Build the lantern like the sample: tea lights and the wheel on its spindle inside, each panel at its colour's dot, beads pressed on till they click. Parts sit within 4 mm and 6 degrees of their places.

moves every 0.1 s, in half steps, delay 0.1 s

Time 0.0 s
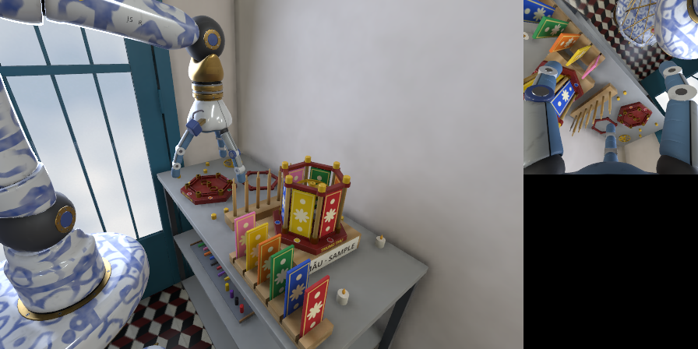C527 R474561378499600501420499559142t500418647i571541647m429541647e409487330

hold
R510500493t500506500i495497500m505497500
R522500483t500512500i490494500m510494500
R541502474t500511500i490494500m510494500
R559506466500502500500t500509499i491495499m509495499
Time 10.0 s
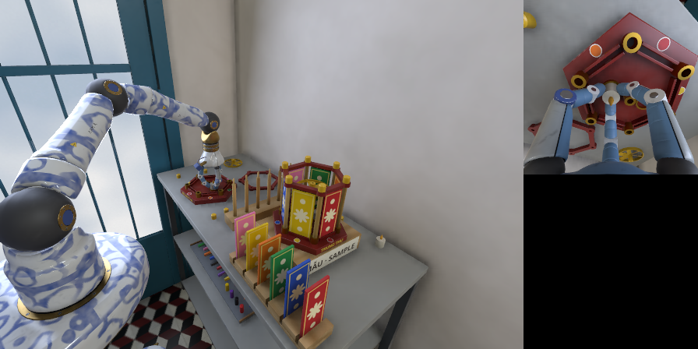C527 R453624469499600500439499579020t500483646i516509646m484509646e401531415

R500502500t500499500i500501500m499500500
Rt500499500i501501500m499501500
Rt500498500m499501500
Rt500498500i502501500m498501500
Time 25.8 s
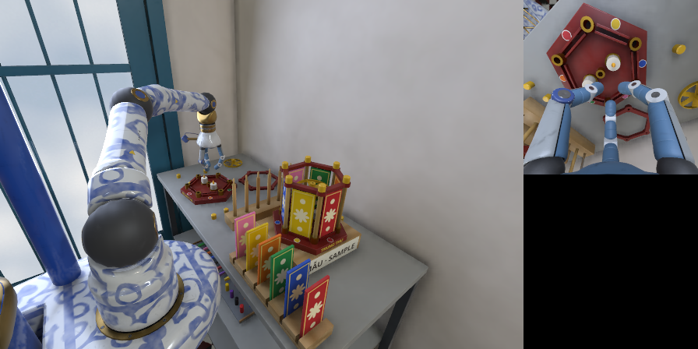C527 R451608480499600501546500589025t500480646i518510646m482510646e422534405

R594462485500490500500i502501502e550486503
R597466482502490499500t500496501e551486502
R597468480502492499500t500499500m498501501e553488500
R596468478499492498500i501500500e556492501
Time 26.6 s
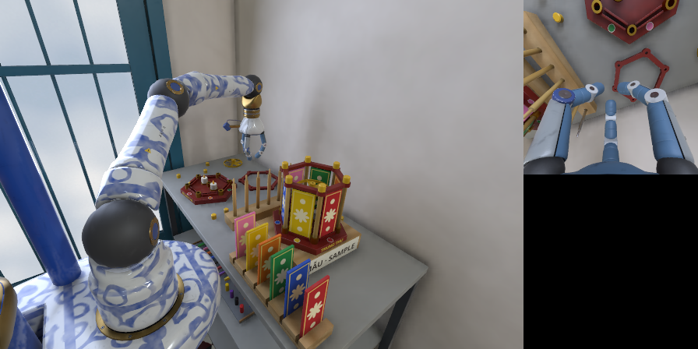C527 R491594473500600501533499594024t500480647i517510647m483510646e446530406

R597474472500494500500
R594478472499494498500
R594480469500494497500
R592486466502496499500
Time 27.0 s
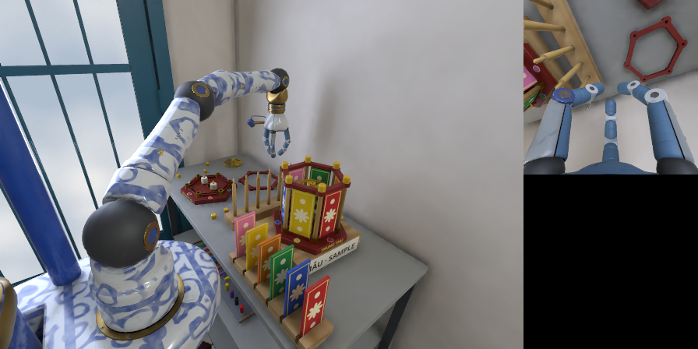C527 R515587466500600501527499596024t500480647i517510647m483510646e462531404

R585494466500496500500
R562498473
R538502481
R518502491
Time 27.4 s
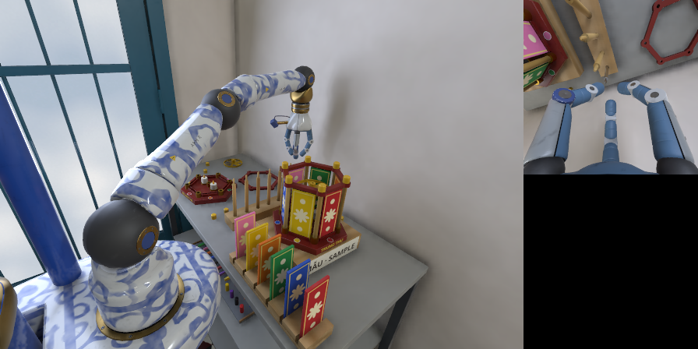C527 R532585460500600501524498597024t500480647i517510647m483510646e477534401

R508500497
hold
hold
R500526500e483504510
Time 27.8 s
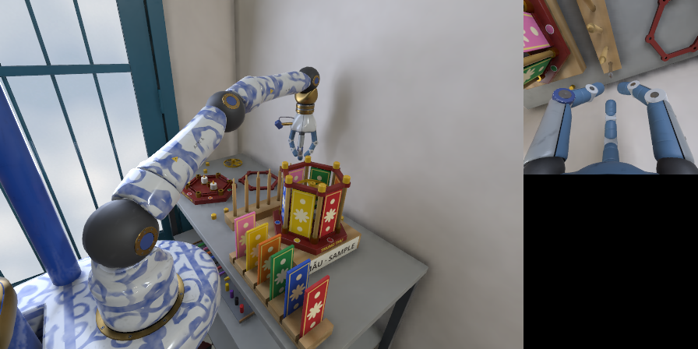C527 R536586458500600501524498597024t500480647i517510647m483510646e479535400

R500554500e475508516
R498574501e473512518
R498582501e478516514
R500570500e486516511
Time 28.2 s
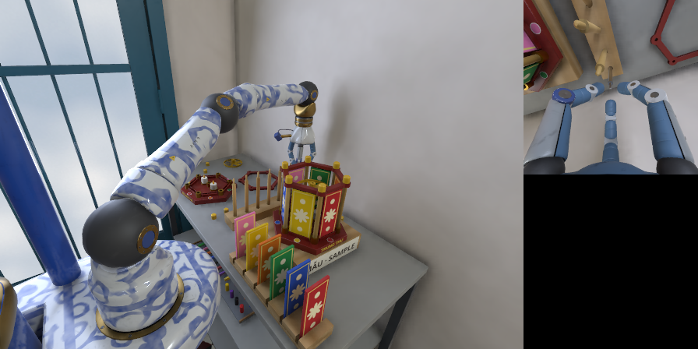C527 R536598458501600502524498597024t500480647i517510647m483510646e475537403

R500550500t500503500i497499500m502499500e490514507
R500526500t500505500i496498500m504498500e494508505
R500508500t500505500i496498500
Rt500505500i495497500m504498500
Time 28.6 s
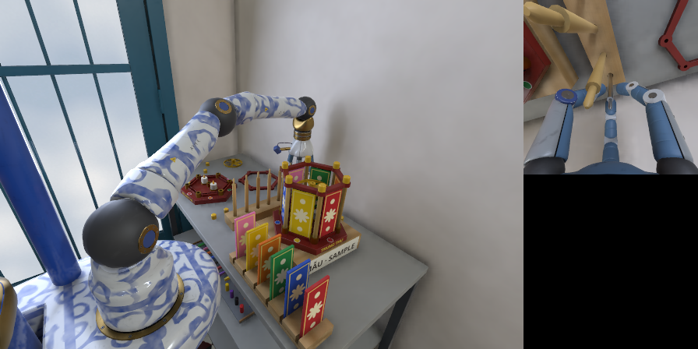C527 R536608458501600501524498597018t500484647i515509647m485509646e473540405

R500500500t500505500i495497500m504497500
Rt500505500i495497500m504497500
Rt500505500i495497500m504497500
R500496500t500501499i498499499m501499499
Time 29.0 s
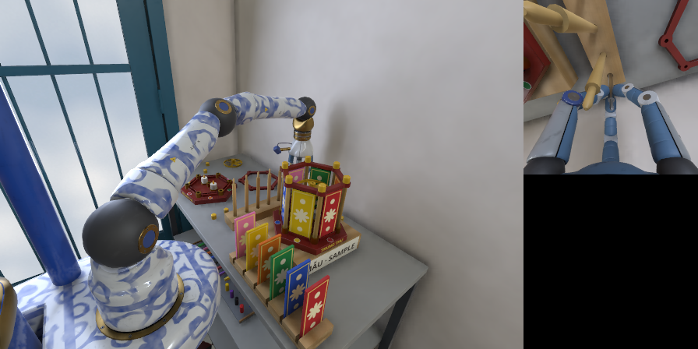C527 R536608458501600501524498597008t500489647i510506647m489506647e473540405

R500478500t500506496i491495494m508495495
R500458497t500512493i484491489m516491490
R500434497t500516491i480488486m520489486
R498418501i481489487
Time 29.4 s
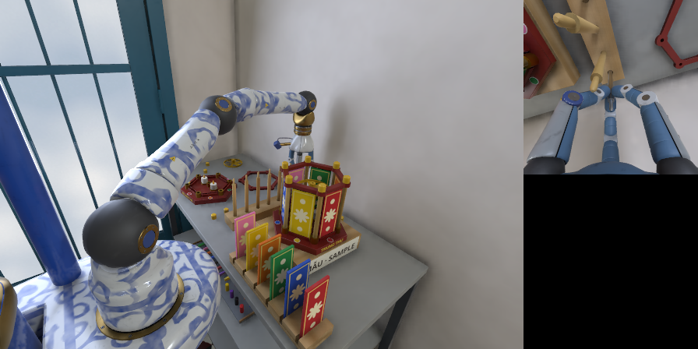C527 R536603458501600502524498597005t500490646i508505646m490505646e473538404

R483418508m519490487
R461424514
R431448524
R408474531500502500500e430476513
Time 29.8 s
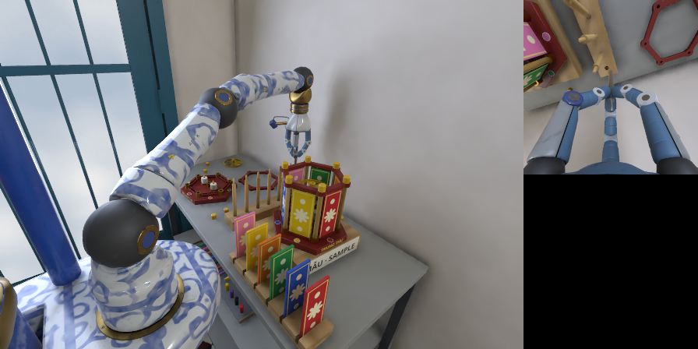C527 R530584461501600502524498597004t500491646i508505646m490505646e474534402

R398490531
R394500529498502501500
R395506526
R396510525500502503500
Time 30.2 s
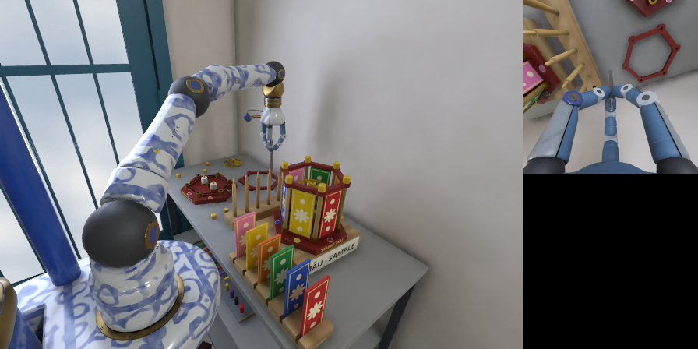C527 R507583468501600501526499597004t500491646i508505646m490505646e457528404

R395510524
R395512524500502500500e430498500
R392514523
R394516519498502501500
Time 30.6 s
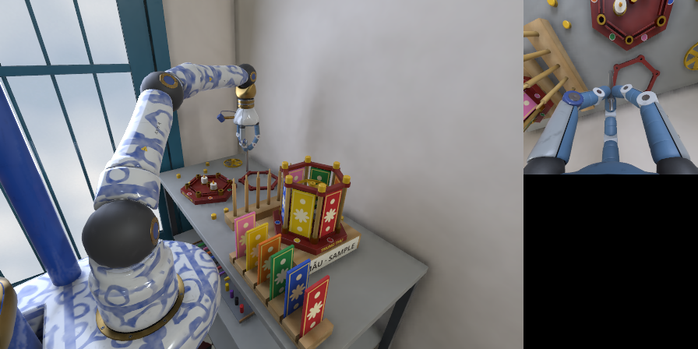C527 R483586473500600501527499596004t500491646i508505646m490505646e442526403

R396518515
R395522514
R399526508
R410530503e444506489
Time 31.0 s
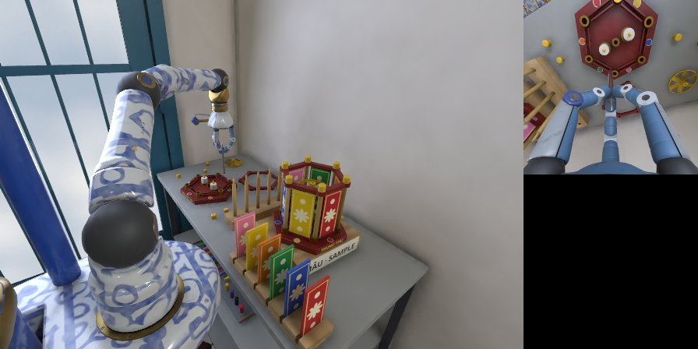C527 R460590476500600501528499596004t500491646i508505646m490505646e428526402

R433528498e454506492
R459522496
R481512494
hold
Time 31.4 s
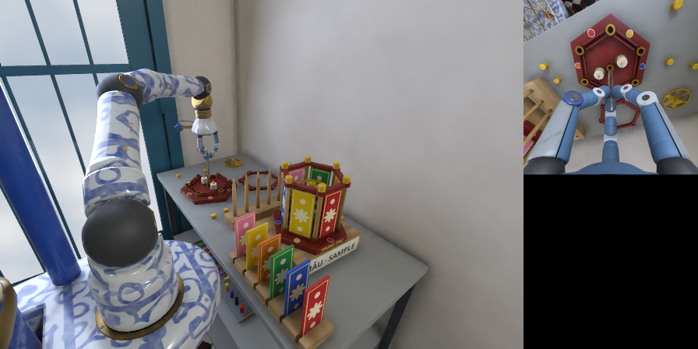C527 R447596476500600501528499596004t500491646i508505646m490505646e419527400

R500498500
hold
R500502500
R500510500
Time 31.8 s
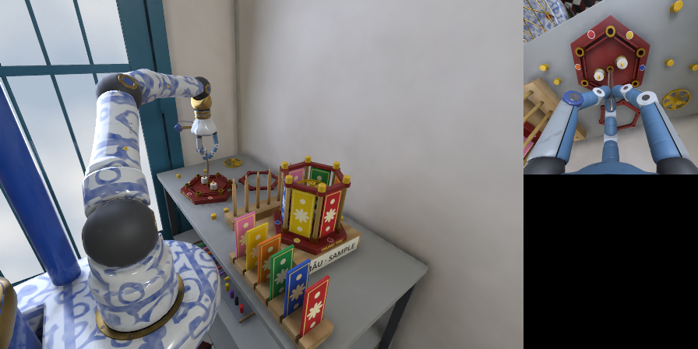C527 R446596476500600501528499596004t500491646i508505646m490505646e418526400

R500520500
R500524500
R500520500
R500512500
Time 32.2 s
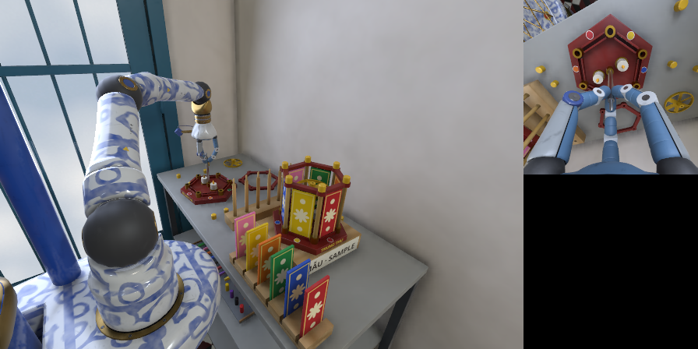C527 R446601476500600501528500596004t500491646i508505646m490505646e418528400

hold
Ri482488487
hold
R500500500
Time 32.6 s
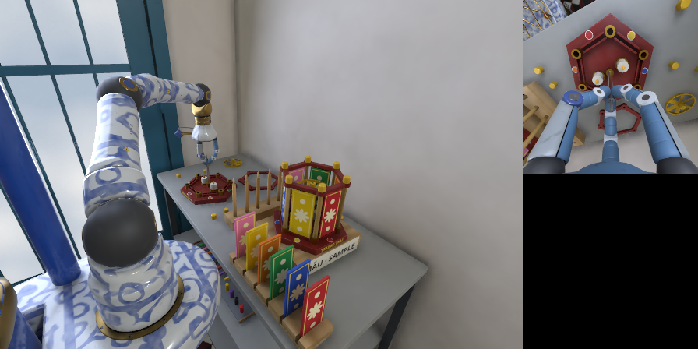C527 R446602476500600501528500596004t500491646i508505646m490505646e418528400

R500508497
R502514496t500511494i486491491m514492492
R500512497t500504498i495497497m505497497
R499506498t500499500i501500500m499500500
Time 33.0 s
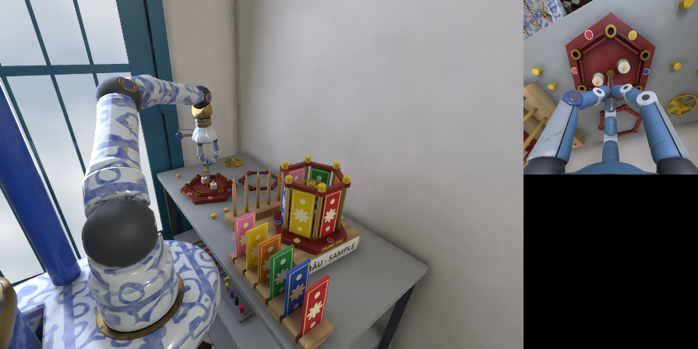C527 R447604476500600501528499596004t500491646i508505646m490505646e417528400

Rt500499500i501501500m499501500
Rt500498500i501501500m499501500
Rt500498499i502501499m499501499
Rt500494500i505503500m495503500
Rt500494500i505503500
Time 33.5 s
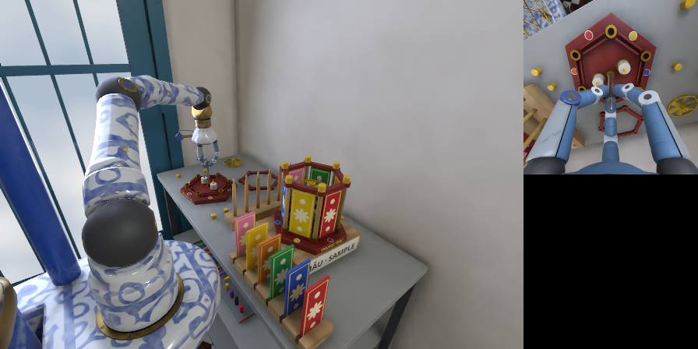C527 R446604475500600501528499596010t500488646i511506646m488507646e417528400

Rm497502501
Rt500498500i502501500
hold
Re513490498
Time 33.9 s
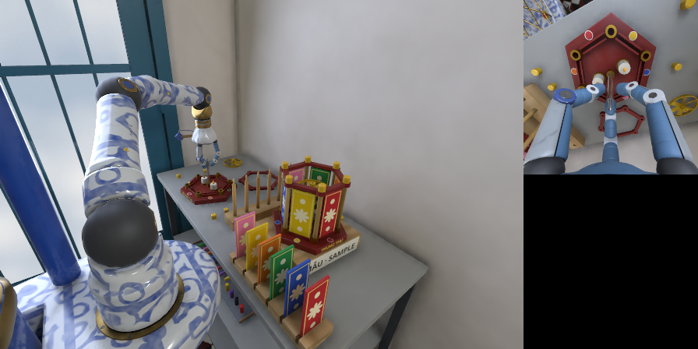C527 R446604475500600501528499596020t500482646i515509646m484509646e417528400

Re529476496
R503498500e538470494
Re540472493
Re540476493
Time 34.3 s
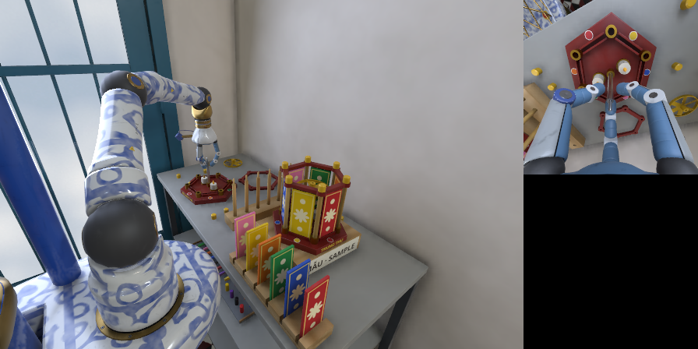C527 R446605475500600500528500596021t500482646i516509646m484509647e422524399

R500496500i501500500e540478493
R501478502e534480492
R502456499e519480488
R500438493
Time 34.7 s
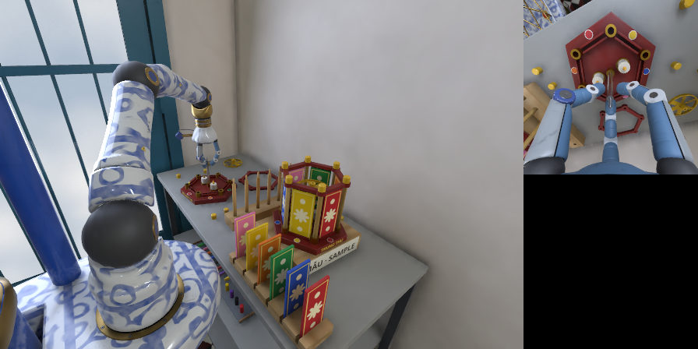C527 R446603476500600500528500596021t500482646i516509646m484509647e430519398

R499426486
R498442457
R498468424
R496488405
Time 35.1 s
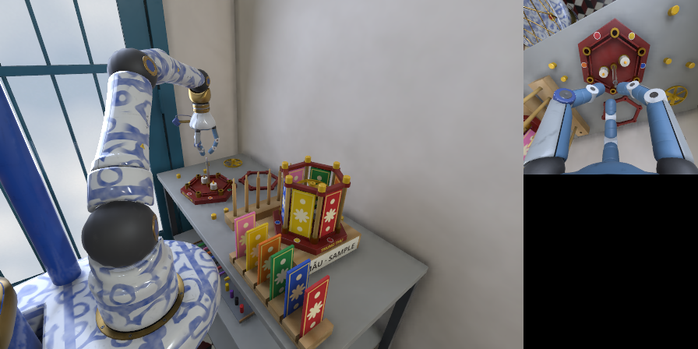C527 R446590473500600501528500596021t500482646i517509646m484509647e431512392

R497502400
R498508397
R496510395
R497512400
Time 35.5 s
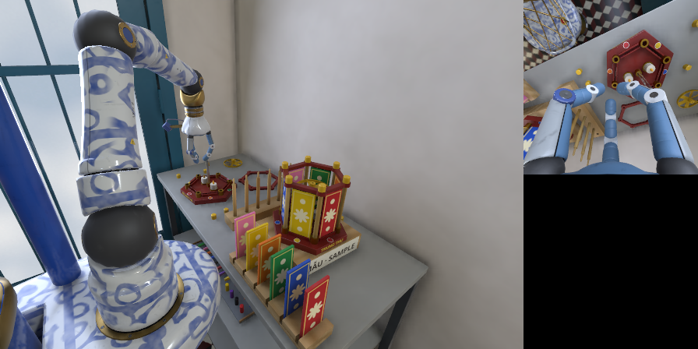C527 R446588452499600501528499596021t500482646i517509646m484509647e431498373

R499514406
R500512427
R502508449
R501504474
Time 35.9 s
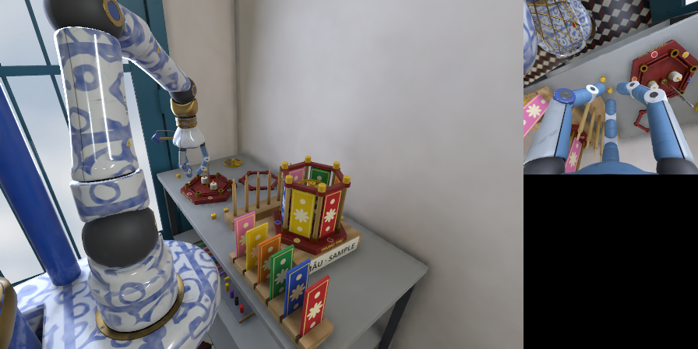C527 R445591429499600501528499596021t500482646i517509646m484509647e436490357

R501502492
hold
hold
hold
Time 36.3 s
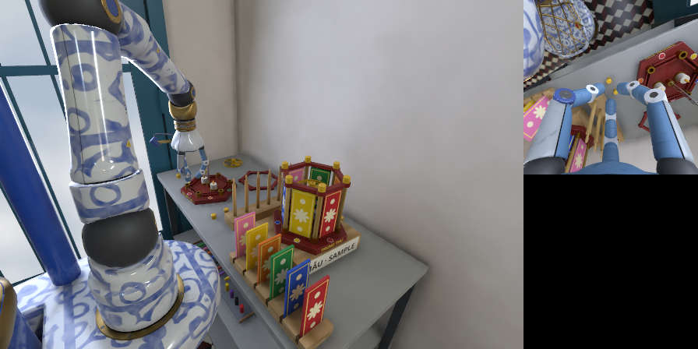C527 R445592426500600500528500596021t500482646i517509646m484509647e437489355

B500502500
B500507500
B500514500
B500520500
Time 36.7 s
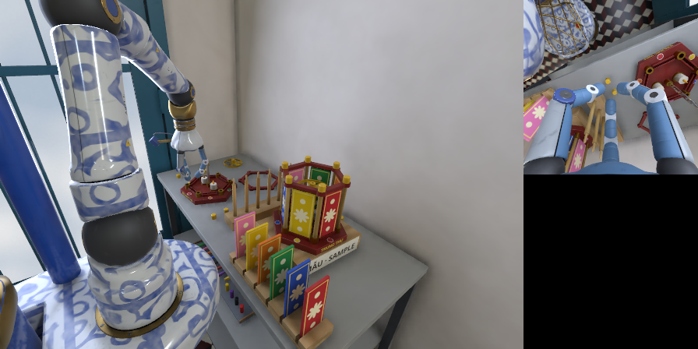C527 R444592427499600500528500596021t500482646i517509646m484509647e436489356

R498500501 B500525500
B500529500
B499534500
B499538500
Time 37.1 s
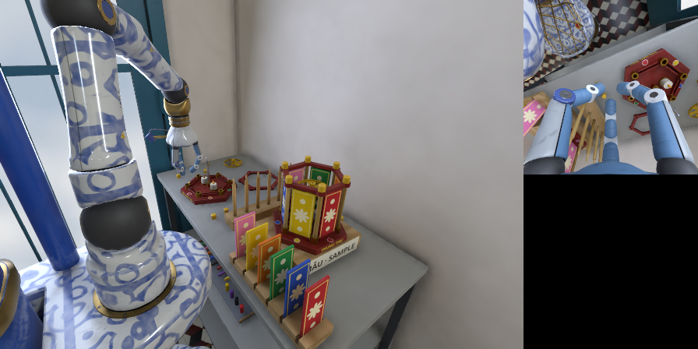C527 R438592435499600500528500596021t500482646i517509646m484509647e430489365

B500542500
B500545500
B500546500
B500547500
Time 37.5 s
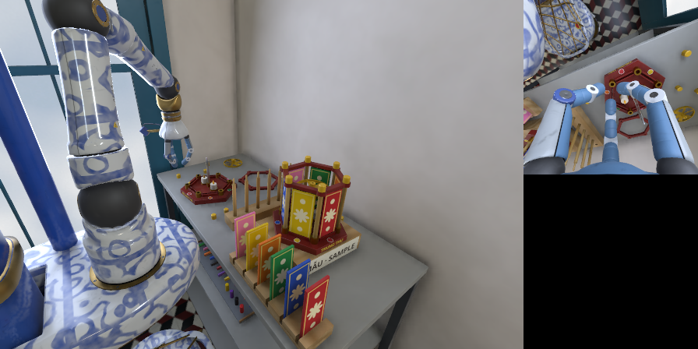C527 R426592452499600500528500596021t500482646i517509646m484509647e419489379

B500548500
B500548500
B499547500
B499545499
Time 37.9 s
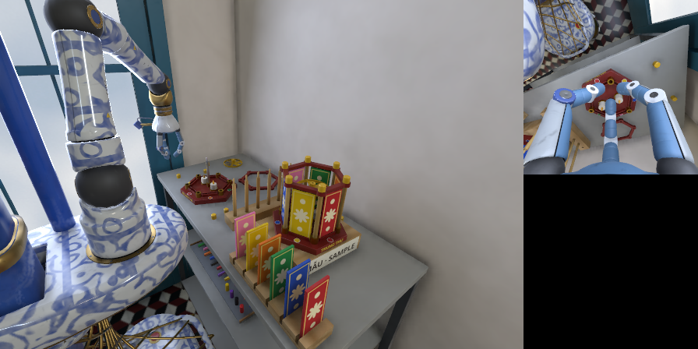C527 R413592469500600500528500596021t500482646i517509646m484509647e406489397

B500543499
B500540500
B500535500
B500531500
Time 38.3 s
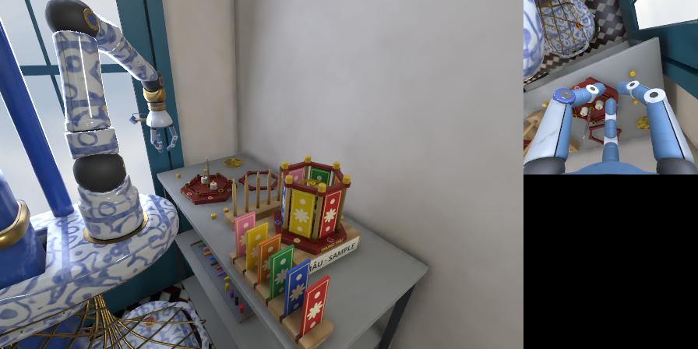C527 R402592484500600500528500596021t500482646i517509646m484509647e394489412

B500526500
B500521500
B500516500
B500510500
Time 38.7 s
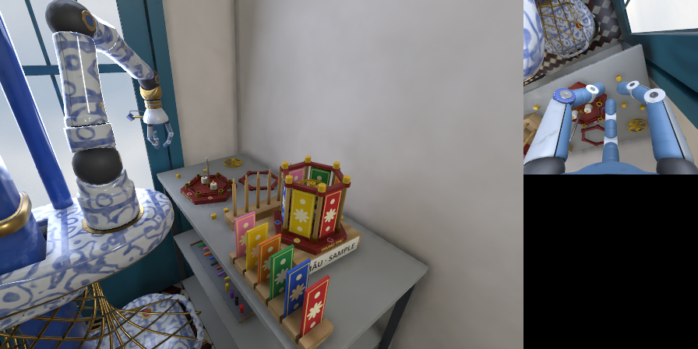C527 R395592493500600500528500596021t500482646i517509646m484509647e387489422

hold
hold
hold
hold
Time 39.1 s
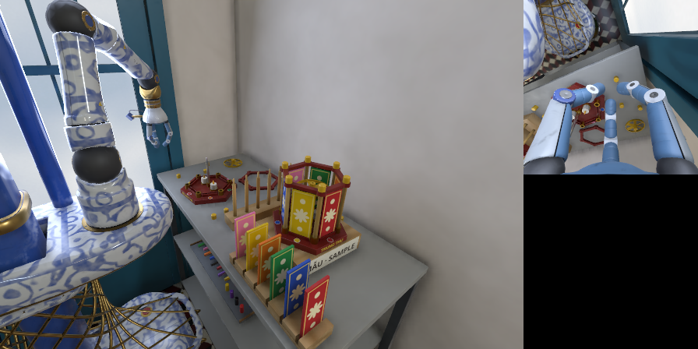C527 R395592494499600500528500596021t500482646i517509646m484509647e386489424

hold
hold
R520500513500502500500t500497500i502502500m497501500
R540502527500504500500
R561510542500506500500m498501500
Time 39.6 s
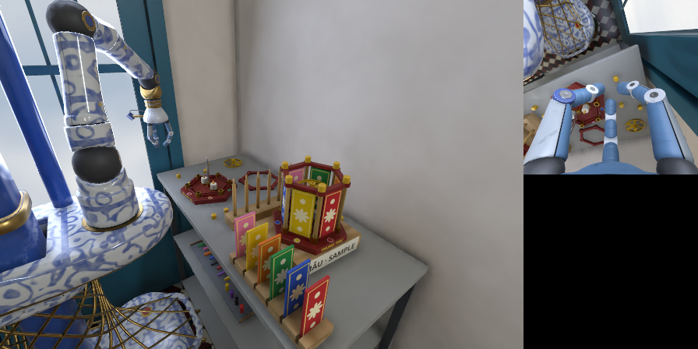C527 R396592495499600500529500596023t500481646i517510646m484509647e386490425

R576520551500506500500
R582528556500506500500
R582532556502508499500
R581534554502508499500
